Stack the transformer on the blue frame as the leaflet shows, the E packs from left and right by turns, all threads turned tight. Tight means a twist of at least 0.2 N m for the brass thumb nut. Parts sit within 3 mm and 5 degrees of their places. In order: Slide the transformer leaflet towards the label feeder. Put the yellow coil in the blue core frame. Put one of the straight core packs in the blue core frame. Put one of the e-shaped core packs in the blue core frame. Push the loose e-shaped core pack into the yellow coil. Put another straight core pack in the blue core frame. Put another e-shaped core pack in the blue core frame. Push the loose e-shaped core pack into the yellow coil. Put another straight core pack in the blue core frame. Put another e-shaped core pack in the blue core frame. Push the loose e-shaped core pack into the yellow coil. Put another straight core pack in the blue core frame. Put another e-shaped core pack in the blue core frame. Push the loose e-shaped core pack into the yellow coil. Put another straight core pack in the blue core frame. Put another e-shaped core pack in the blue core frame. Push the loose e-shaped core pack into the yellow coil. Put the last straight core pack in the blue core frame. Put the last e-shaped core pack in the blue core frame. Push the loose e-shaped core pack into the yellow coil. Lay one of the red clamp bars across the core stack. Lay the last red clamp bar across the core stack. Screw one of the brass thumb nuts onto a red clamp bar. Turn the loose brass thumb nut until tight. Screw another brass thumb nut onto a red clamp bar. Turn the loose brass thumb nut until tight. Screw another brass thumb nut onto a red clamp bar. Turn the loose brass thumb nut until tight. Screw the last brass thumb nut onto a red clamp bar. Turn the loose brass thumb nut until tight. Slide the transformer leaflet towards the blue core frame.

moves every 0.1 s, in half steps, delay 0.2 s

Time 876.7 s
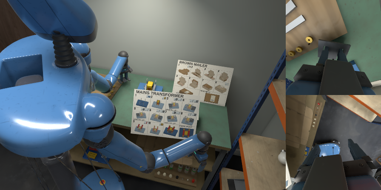C540 R583761408500600500537500407094e508718383 L472753594499600501580500560032e444713521

L587496457500442500500
L563496468500458498500
L538496479500472498500
L523496487500484500500
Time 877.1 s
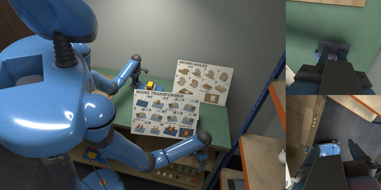C540 R583761408500600500537500407094e508718383 L495752582499600500540500592032e454712516

L511498495500492500500
L508498497500494500500
hold
hold
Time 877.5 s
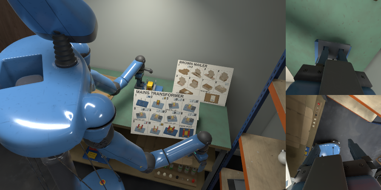C540 R583761408500600500537500407094e508718383 L502752579499600500526500597032e457711516

hold
hold
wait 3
L506502497
L511506495
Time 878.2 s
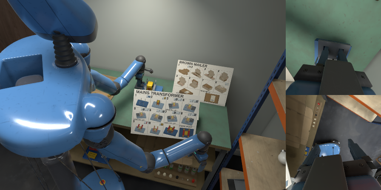C540 R583761408500600500537500407094e508718383 L502752579499600500525500597032e457711516

L515504494
L517502494
L518500496
L518498496
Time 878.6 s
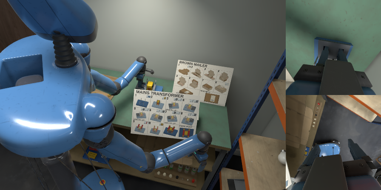C540 R583761408500600500537500407094e508718383 L504754578499600500525500597032e458711515

L516498496
L513498494
L511498495
L514498496
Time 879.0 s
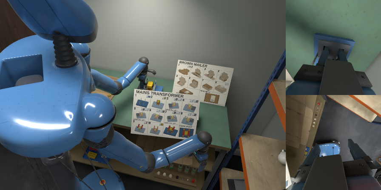C540 R583761408500600500537500407094e508718383 L508754577499600500525500597032e460710515

L516498496
L515498494
L513498494
L512498497
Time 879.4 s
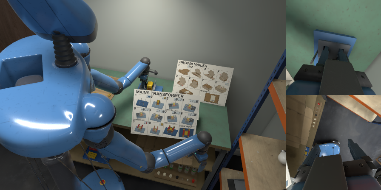C540 R583761408500600500537500407094e508718383 L511754576499600500525500597032e462709515

L508498497
L506498497
hold
hold
